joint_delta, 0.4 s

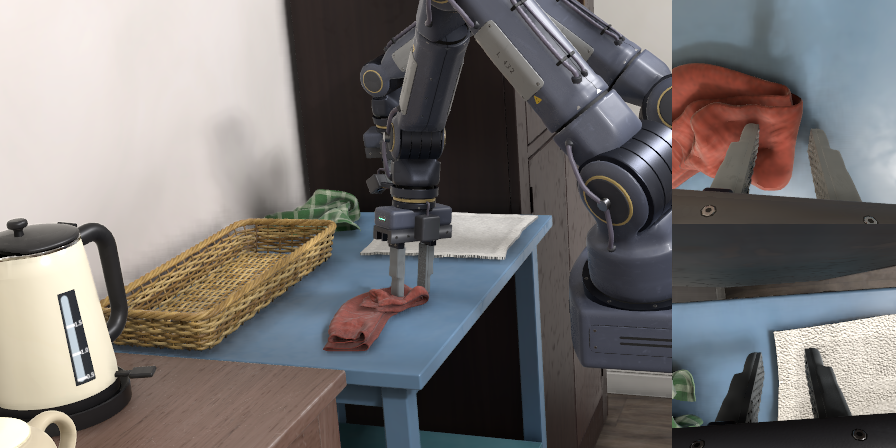R joints -12 52 -40 69 2 60 74, 574 -346 840, -4 -15 -99, -100 -2 4, 31. L joints -26 43 -2 111 -41 41 24, 416 75 800, 8 12 -99, -56 -82 -14, 37. Torso joints 450. Base. Camera -159 1558 1337, 41 -88 -26, -91 -39 -10

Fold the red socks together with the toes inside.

R500501500499500501500500 L506505495501494486499492 B500500500
